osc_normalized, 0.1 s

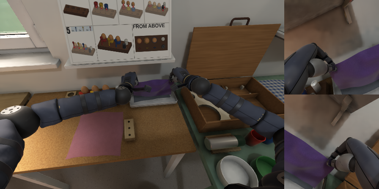R 637 -293 162, 51 7 -86, 86 3 51, 0, tips 15 46 125, 16 58 127, 7 45 63, -10 43 56, -22 42 51. L 653 -98 159, 47 -34 -81, -85 7 -52, 0, tips 16 -46 125, 16 -58 126, 6 -45 63, -10 -43 56, -22 -42 51. Base. Head -12 46. Camera 129 -17 616, 68 -14 -72, -21 -98 0

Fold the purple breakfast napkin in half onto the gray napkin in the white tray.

[0.043, -0.003, -0.001, -0.003, -0.011, 0.000, 1.00, 0.000, 0.000, 0.000, 0.000, 0.000, 0.000, 0.000, 0.000, 0.000, 0.000, 0.000, 0.000, 0.000, 0.000, 0.000, 0.044, -0.002, -0.001, 0.001, -0.005, -0.001, 1.00, 0.000, 0.000, 0.000, 0.000, 0.000, 0.000, 0.000, 0.000, 0.000, 0.000, 0.000, 0.000, 0.000, 0.000, 0.000, 0.000, 0.000, 0.000, 0.000, 0.000]
